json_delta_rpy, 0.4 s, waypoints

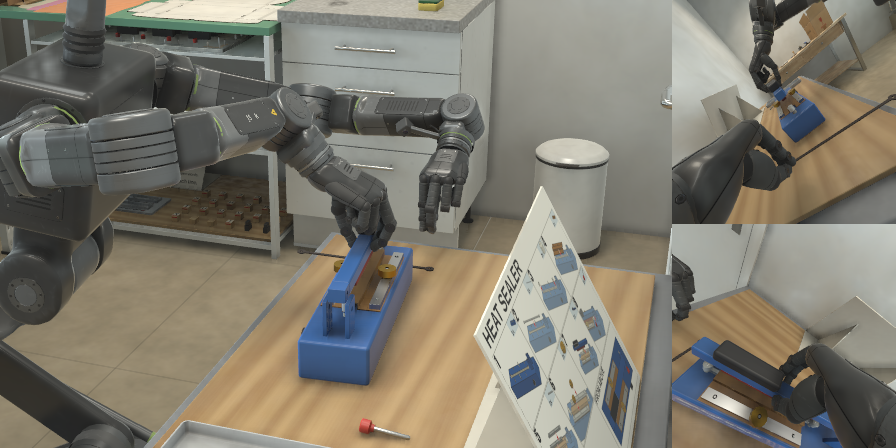R 529 -125 143, 7 9 -99, 99 -9 6, 19, tips 15 29 124, 24 62 126, 7 63 125, -10 43 56, -22 42 51. L 603 119 69, -6 -37 -93, 15 91 -38, 0, tips 13 -42 123, 23 -47 125, 6 -53 125, -10 -42 60, -22 -41 54. Base. Camera 736 -1506 753, -16 91 -39, 98 17 -1

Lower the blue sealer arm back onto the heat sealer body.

{"right": {"position": {"x": -0.2, "y": 0.4, "z": -9.4}, "grip": 0.03, "thumb": {"thumb_x": 3.9, "thumb_y": 22.8, "thumb_z": -8.0}, "index": {"index_x": -1.9, "index_y": -12.2, "index_z": -4.0}, "middle": {"middle_x": -1.0, "middle_y": -9.2, "middle_z": -4.1}, "ring": {"ring_x": -0.1, "ring_y": 0.3, "ring_z": -0.2}, "little": {"little_x": 0.6, "little_y": -0.5, "little_z": 0.5}}, "left": {"position": {"x": 0.1, "y": 0.3, "z": 0.0}, "thumb": {"thumb_x": 1.1, "thumb_y": -2.9, "thumb_z": -0.7}, "index": {"index_x": 1.1, "index_y": -2.3, "index_z": 0.1}, "middle": {"middle_x": -0.1, "middle_y": 0.7, "middle_z": -0.8}, "ring": {"ring_x": -0.1, "ring_y": 0.1, "ring_z": -0.8}, "little": {"little_x": 1.0, "little_y": -0.1, "little_z": -0.5}}, "base": {"forward": -0.1, "left": 0.0, "turn_left": 0.0}}
